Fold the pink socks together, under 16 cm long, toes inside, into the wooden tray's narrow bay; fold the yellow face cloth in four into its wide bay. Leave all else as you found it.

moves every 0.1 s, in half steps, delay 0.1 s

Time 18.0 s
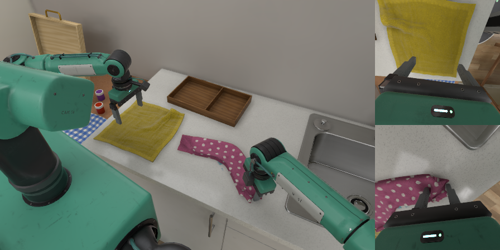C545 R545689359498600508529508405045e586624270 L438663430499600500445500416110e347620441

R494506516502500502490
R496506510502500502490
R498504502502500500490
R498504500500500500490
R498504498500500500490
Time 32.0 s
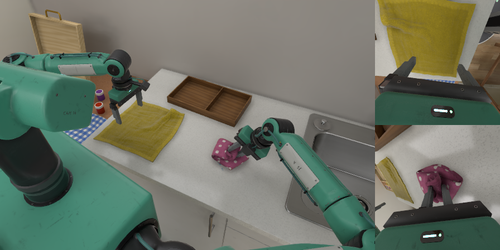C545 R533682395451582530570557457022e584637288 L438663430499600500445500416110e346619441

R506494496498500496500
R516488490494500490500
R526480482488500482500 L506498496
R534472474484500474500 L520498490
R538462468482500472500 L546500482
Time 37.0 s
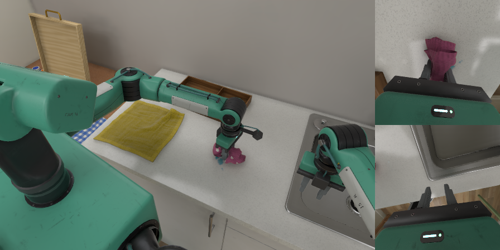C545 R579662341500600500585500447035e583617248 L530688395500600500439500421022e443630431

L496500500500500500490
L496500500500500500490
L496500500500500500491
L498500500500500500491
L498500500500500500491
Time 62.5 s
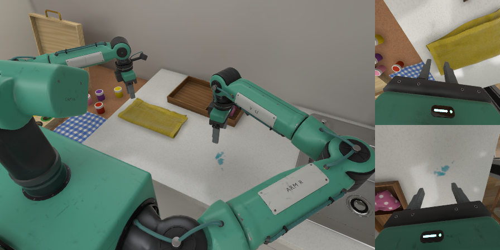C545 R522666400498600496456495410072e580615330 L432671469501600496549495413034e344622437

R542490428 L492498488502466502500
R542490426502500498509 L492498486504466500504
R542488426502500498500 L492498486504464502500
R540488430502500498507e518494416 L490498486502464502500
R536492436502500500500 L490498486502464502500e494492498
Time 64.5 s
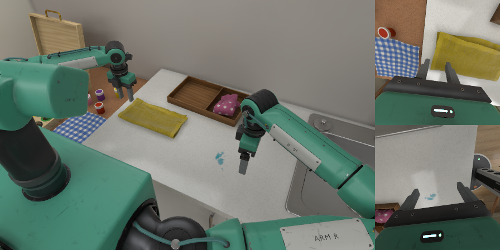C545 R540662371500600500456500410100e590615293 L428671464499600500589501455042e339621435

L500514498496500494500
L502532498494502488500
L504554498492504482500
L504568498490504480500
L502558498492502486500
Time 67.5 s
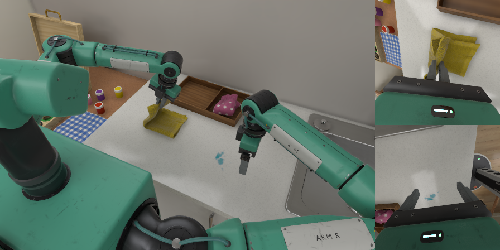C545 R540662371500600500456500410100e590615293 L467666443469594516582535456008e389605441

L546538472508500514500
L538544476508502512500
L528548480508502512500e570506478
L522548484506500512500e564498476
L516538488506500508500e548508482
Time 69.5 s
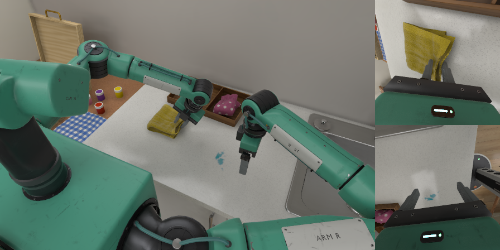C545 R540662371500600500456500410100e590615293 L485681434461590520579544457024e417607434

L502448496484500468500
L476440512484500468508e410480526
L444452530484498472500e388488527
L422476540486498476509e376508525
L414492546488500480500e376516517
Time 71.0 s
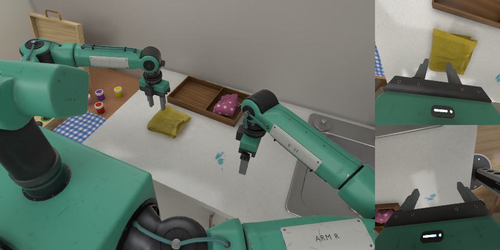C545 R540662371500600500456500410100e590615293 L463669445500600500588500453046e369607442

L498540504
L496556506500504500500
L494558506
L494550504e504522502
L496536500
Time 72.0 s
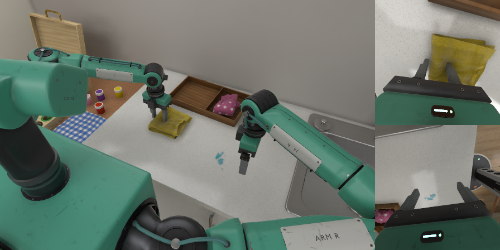C545 R540662371500600500456500410100e590615293 L464686446500600500586499450046e371615443

L514502488
L514502490502500500460
L508500492502500500460
L500500496500500502490
L496502500500500502494
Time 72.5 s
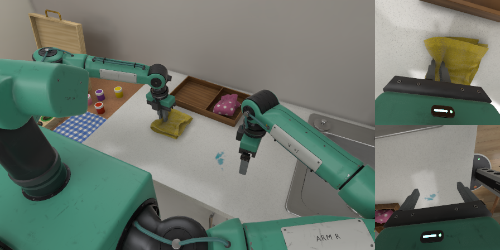C545 R540662371500600500456500410100e590615293 L468686444501600500587500450016e375616443

L496502500500500500492
L496502498500500500494
L496504498500500500494
L496504500500500500494
hold
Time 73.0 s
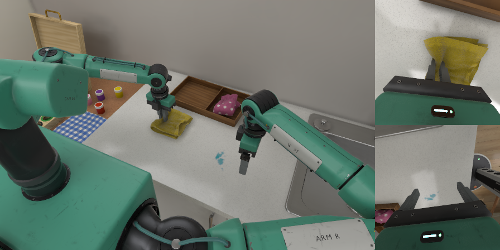C545 R540662371500600500456500410100e590615293 L468686444501600500587500450011e375616443

hold
L496486498
L500466496
L504438496e508466498
L508412494
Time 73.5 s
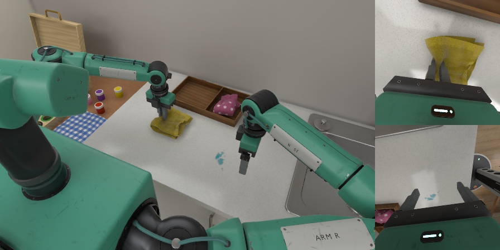C545 R540662371500600500456500410100e590615293 L468681444500600500587500450010e375614443

L510398490
L510400490
L512402494e518452492
L518404500
L534416516498500498500
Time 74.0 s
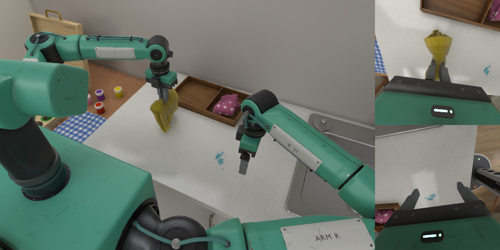C545 R540662371500600500456500410100e590615293 L471655442500600500587500450010e377602441

L550436532496502496500
L564464550496502494500
L570488560498502494500
L572500564498502492500e578512492
L572502564498502492500e582512486
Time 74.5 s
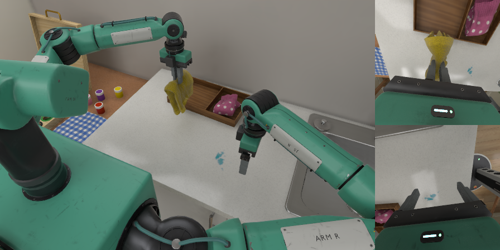C545 R540662371500600500456500410100e590615293 L487643454503600497586496449010e391598440

L572502564498502492500e590516480
L572504564498502492500e600522475
L568504562498500492500e602518465
L562504558498500492500
L550502548498502494500
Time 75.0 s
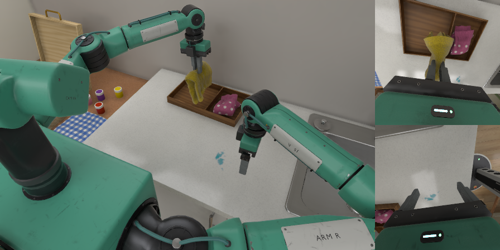C545 R540662371500600500456500410100e590615293 L507644472509599493585489448010e416601434

L536502534500502494500
L518502516
hold
hold
hold
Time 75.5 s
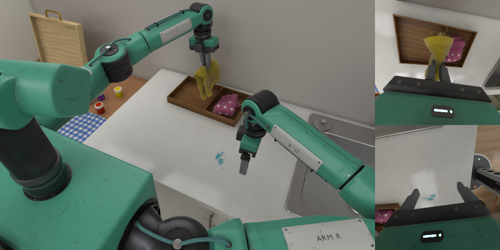C545 R540662371500600500456500410100e590615293 L514644478512599493584486447010e436604423

hold
L496500496
hold
L494498496498500498500
hold
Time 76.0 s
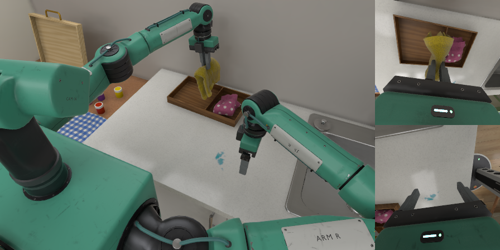C545 R540662371500600500456500410100e590615293 L514644479512599493584486447010e437604423

hold
hold
hold
hold
hold
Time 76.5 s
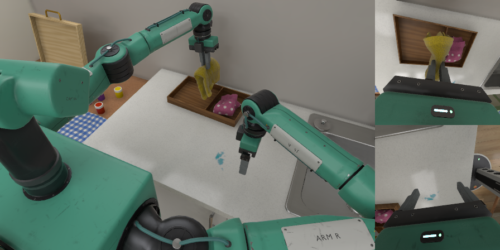C545 R540662371500600500456500410100e590615293 L514644479512599492584486448010e437604422

hold
hold
hold
hold
hold
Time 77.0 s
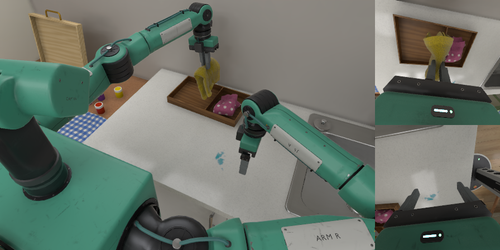C545 R540662371500600500456500410100e590615293 L514644479512599492584486448010e437604422

hold
hold
hold
hold
hold
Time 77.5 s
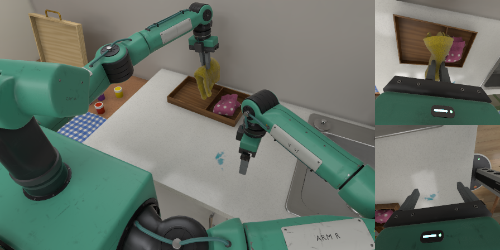C545 R540662371500600500456500410100e590615293 L514644479512599492584486448010e437604422

hold
hold
hold
L496512492498500494500
L498528490494500490500
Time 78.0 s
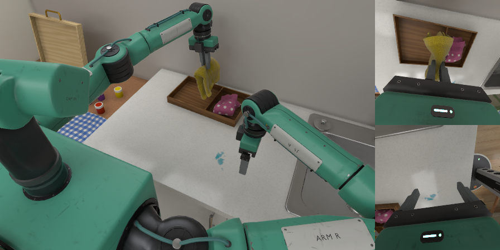C545 R540662371500600500456500410100e590615293 L515644478512599492584486448010e437604422

L494544492490500486500
L494550494488500482500
L486552498488500480500
L480548504488500480500
L472544512490500484500e466534522
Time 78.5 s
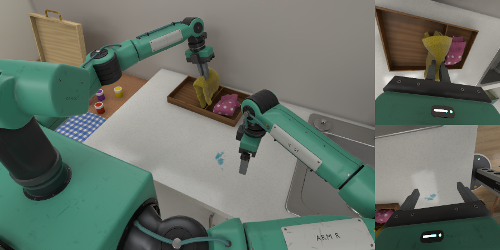C545 R540662371500600500456500410100e590615293 L513658478525595484581470450010e424612431

L470542516492500486500
L468540516494500488500
L466540516494500490500
L466538516494500490500
L470536514494500490500
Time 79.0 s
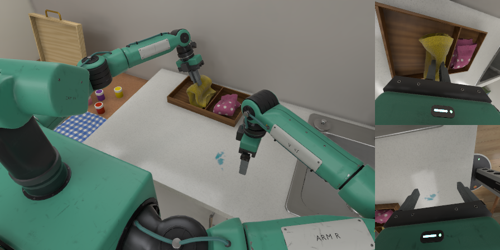C545 R540662371500600500456500410100e590615292 L506669483535591478577459452010e413621437

L474534512494500492500
L476532510496500492500
L478532510496500492500
L478530510496500494500
L480528508496500494500
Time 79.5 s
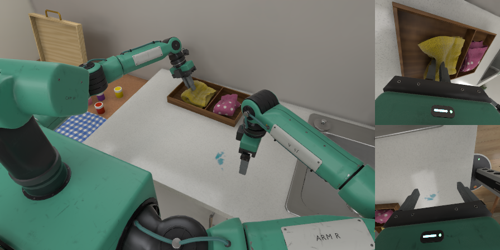C545 R540662371500600500456500410100e590615292 L500679486541587474574452454010e407629438

L484522506
L488512502
hold
hold
hold
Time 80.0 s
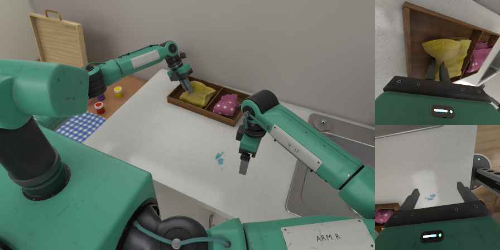C545 R540662371500600500456500410100e590615292 L498683488543586473573449454010e405632438

L496502498500500500522
hold
hold
L498498498
L494492500504500506500
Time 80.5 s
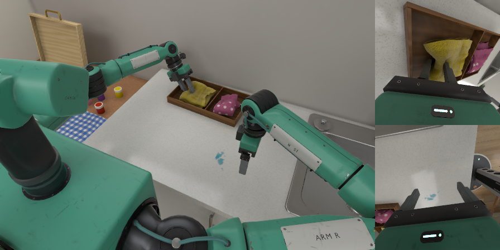C545 R540662371500600500456500410100e590615293 L497683488543586473573449454032e405632438

L488482504510500516500
L484468504516500524500e520454500
L482454502518500528500
L488438490518500528510
L496426472518500528500
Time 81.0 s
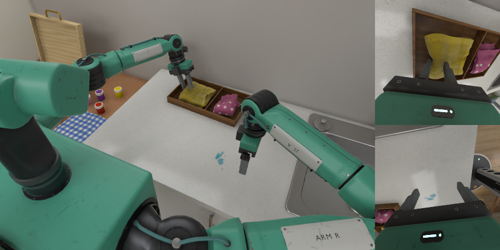C545 R540662371500600500456500410100e590615292 L494676489526595483581469450032e406624439

L506420452516502526526
L514422436512502520500
L520428426510500516527
L522432424510500514500e522446486
L518442434508500512512
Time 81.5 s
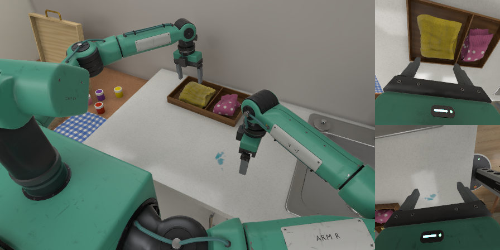C545 R540662371500600500456500410100e590615292 L498656474506600496585492447090e408609438

L512458452504500510500
L506476472502500506500
hold
hold
hold
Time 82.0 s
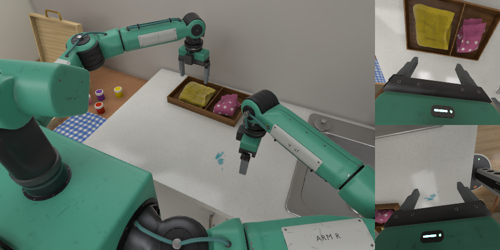C545 R540662371500600500456500410100e590615293 L501648465500600500585500447100e412601435

L496498498
hold
hold
hold
hold
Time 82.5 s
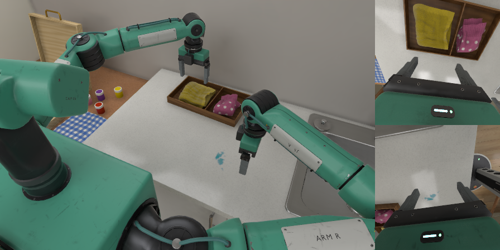C545 R540662371500600500456500410100e590615293 L501649465500600500585500447100e412601435

hold
hold
hold
hold
hold
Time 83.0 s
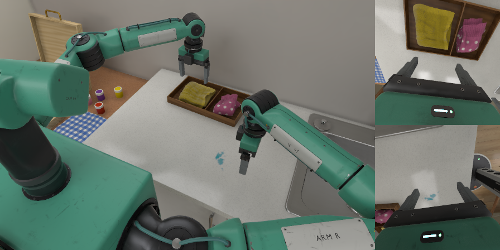C545 R540662371500600500456500410100e590615293 L501649465500600500585500447100e412601435

hold
hold
hold
hold
hold
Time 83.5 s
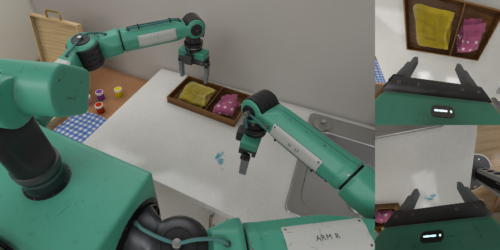C545 R540662371500600500456500410100e590615293 L501649465500600500585500447100e412601435

done
